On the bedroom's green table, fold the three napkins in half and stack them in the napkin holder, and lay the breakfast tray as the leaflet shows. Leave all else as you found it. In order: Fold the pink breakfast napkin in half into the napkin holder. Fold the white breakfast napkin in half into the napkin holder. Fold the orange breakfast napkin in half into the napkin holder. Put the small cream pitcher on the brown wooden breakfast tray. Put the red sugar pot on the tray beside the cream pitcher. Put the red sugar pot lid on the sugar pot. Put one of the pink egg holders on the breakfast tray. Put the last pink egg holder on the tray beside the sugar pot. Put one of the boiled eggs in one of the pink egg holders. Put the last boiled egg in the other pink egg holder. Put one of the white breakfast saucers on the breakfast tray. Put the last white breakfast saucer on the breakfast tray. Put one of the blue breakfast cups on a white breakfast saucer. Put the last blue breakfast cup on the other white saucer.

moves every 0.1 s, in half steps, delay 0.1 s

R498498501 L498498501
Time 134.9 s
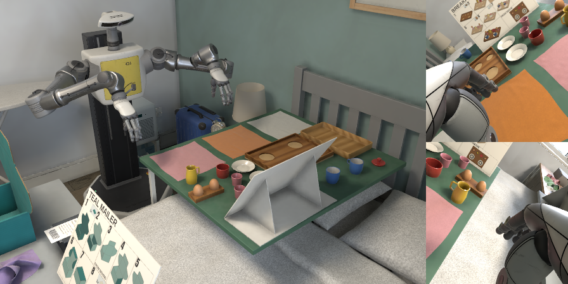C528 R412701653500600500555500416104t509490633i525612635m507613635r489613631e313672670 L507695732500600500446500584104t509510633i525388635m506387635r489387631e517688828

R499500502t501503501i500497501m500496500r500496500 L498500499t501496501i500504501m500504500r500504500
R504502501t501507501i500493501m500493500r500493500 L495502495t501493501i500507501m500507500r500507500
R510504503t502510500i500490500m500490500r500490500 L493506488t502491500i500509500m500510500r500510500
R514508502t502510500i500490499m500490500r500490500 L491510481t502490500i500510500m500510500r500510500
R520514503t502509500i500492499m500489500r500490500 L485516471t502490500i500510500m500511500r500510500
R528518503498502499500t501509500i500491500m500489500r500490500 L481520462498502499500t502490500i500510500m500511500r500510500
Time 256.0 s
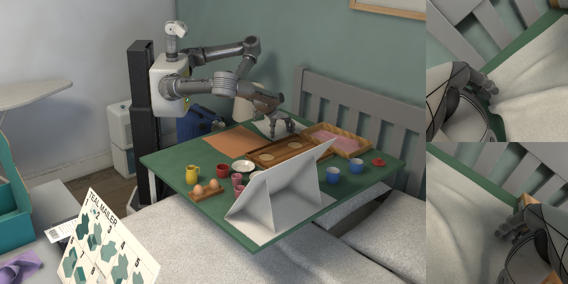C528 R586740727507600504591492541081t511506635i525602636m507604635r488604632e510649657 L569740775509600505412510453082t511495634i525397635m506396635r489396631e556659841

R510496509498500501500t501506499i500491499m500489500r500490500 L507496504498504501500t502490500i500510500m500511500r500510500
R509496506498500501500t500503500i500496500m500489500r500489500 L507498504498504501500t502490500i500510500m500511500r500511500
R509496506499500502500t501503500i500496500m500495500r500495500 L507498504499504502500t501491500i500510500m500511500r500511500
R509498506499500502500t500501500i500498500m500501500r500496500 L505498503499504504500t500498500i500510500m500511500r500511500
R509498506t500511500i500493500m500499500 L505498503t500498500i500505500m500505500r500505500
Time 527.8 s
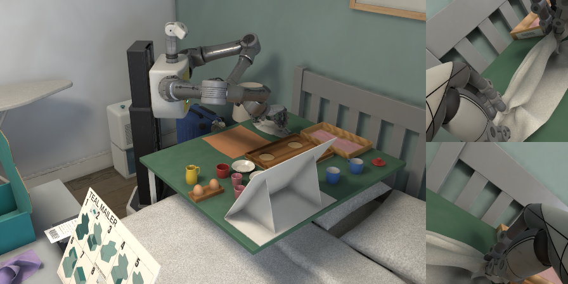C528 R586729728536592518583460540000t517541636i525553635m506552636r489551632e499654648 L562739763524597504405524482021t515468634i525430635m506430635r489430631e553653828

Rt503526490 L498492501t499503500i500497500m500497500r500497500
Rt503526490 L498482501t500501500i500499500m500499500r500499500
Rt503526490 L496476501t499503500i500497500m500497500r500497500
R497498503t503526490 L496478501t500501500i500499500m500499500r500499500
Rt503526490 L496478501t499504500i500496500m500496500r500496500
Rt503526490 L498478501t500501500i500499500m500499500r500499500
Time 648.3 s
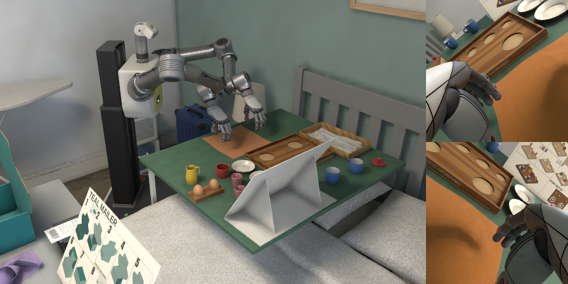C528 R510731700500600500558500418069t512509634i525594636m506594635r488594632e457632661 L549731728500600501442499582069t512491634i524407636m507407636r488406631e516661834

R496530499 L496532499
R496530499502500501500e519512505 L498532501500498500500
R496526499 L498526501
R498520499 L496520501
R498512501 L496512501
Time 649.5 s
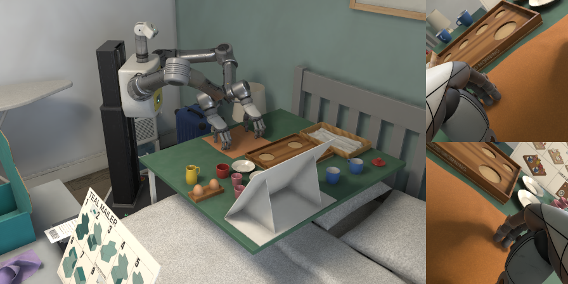C528 R510740699500600501558501419069t512509634i525594636m506594635r488594632e462636661 L549740727500600501442499581069t512491634i524407636m507407636r488406631e517667833

R498508501 L499504502
R498506501
R497504503 L499500502
R498504501 L498502501
hold
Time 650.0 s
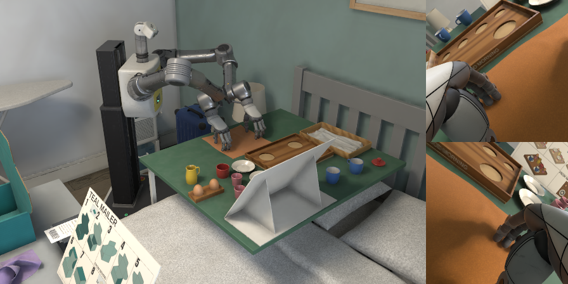C528 R510742700499600500558501419069t512509634i525594635m506594635r488594632e463637662 L549741727499600501442499581069t512491634i524407636m507407635r488406631e517668832

hold
Rm501500501 L499504502
hold
R497504503t500501500r500498500 L497502503t500498500i500502500m500502500r500503500
R497504505t500507500i500497500m500499500r500495500 L497502505i500501500m500501500r500505500
R494504507t500501500i500499500r500499500 L496502507t500492500i500504500m500503500r500506500
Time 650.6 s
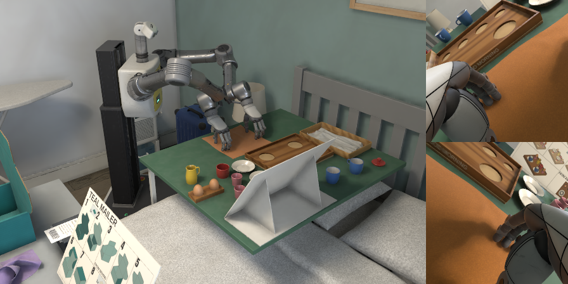C528 R509742700499600500558500419069t512509634i525594636m507594635r489593632e463637662 L549742727499600501442499581068t512491634i524407636m506407635r488407631e517668833

R494502507t500503500i500495500m500495500r500498500 L494502509t500499500i500502500r500502500
R494502509t501503500i500495500r500496500 L494502509502500501500t500497500i500504500m500505501r500503500
R494504509i500495500m500495500 L494502509t500498500i500504500
R492504508t501504500i500495500m500492500r500495500 L494502509t501497500i500504500m500501500r500504500
R492504508m500500501 L494504509t501497500i500505500m500500499
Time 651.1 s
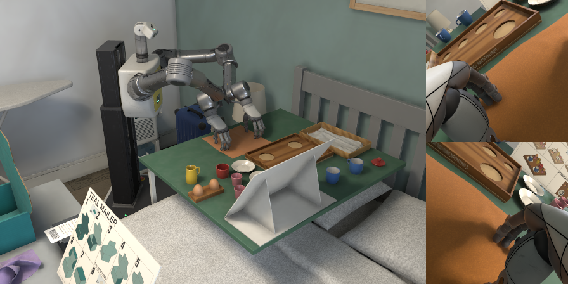C528 R509742700499600500558500418063t513514634i525592635m507594635r489587632e464636663 L548741728500600501442499581061t513486634i524412636m507406636r488413631e517668834

R494504509t501503500i500492500r500495500 L494504509t501496500i500505500r500505500
R494504509t501503500i500495500 L494502509i500505500m500501500
R494504509t501503500i500495500 L494502507t500500499i500501500r500499500
Ri500495500m500499500 Lt500495499i500504499m500502500
R495504505504498501500m500499500 Lt500499500i500502500m500502500r500501500
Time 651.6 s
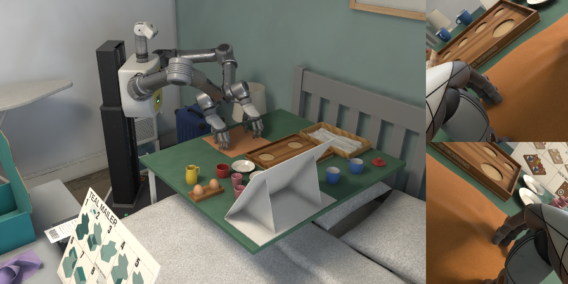C528 R508742702499600500558500418057t513519634i525587636m506597635r489582632e465636663 L547742729499600501442499581057t513482634i525412636m507405635r488416631e517668835

Ri500499500m500499500r500505500 Lt500498500i500505500m500505500
Rt500508499i499494499m500497500 L497502503i500505500m500509500
Rt501515497i499490499m500494500 Lm500511500
Rt500499500i500499500m500499500r500498500 Lt500499500i500502500m500499500r500499500
R497504503i500500501r500496500 Lt501490499i500507499m500499500
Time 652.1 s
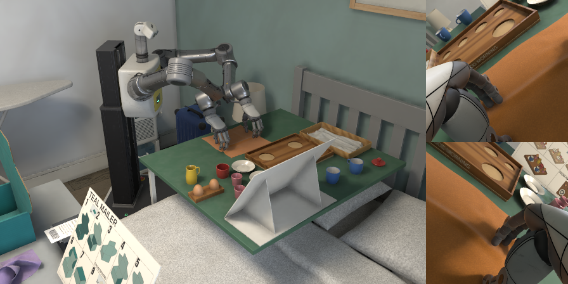C528 R508742702500600500559500419043t515529633i524580635m506598635r489586632e464636663 L547742729499600501442499581049t514479634i525415636m507414635r488418631e517668835

Rt499499501i500498500m500498500r500498500 Lt500500501i500503500m500503500r501500500
Rt501512498i500494499m500495500 Lt500503500i500504500m500505500r500501500
Rt502520496i499490498m500493500
Rt499493501i500501501m500497501r500498500 Lm500505500
Rt498493502i500503501m500499501r500499500 Lt500498500m500501500r500501500
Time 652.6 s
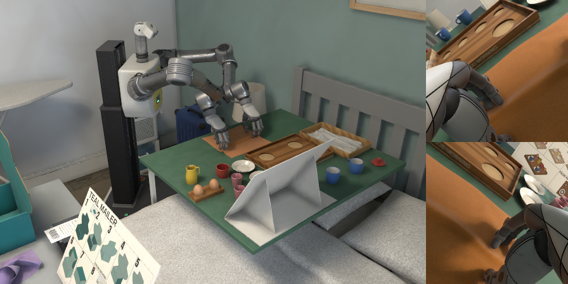C528 R508742702500600500559501419033t517537631i524574634m506597635r489584632e464637663 L547742729499600501442499581047t514480634i525418635m507415635r489418631e517668835

Rt497485502i501506501m500485501r500499500 Lt501489499i500506499m500501500r500503500
Ri501505500m500480500 Lt500500501i500501500m500502500r500499500
R497504503503500503500i501505500m501482500 Lt499503500i500501500m500503500r500499500
R495506505505502503500i500501500m500480498 L495504505501502502500
R494506507505502503500m500496499r500498500 L494504507t500500499i500502500m500503500r500502500
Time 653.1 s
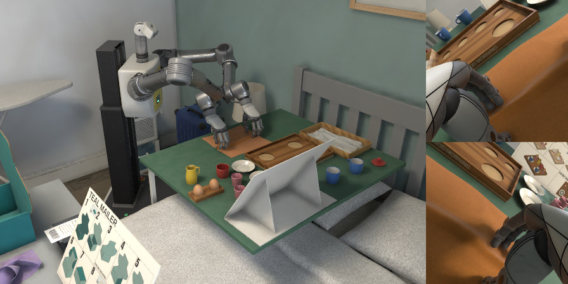C528 R508742702499600500558501419048t514521634i525582635m507588636r489582632e464636663 L547742729499600501442499581044t514478634i525419635m507417635r488418631e517668835

R492506508t500506500i500496500m500499500 L494504507t500499500i500501500m500501500r500503500
R492504508t501512498i499492499m500502500r500497500 L492504508t500494500i500504500m500502500r500504500
R492504508t501517496i499487498m500499499 L492504508t500499501i500503500m500503500r500502500
R494504509t501513497m500497499r500498500 L494502509t500497500i500501500m500505500r500504500
R494502509t500511498i499491499m499494500r500498500 L494502509t500497500m500505500
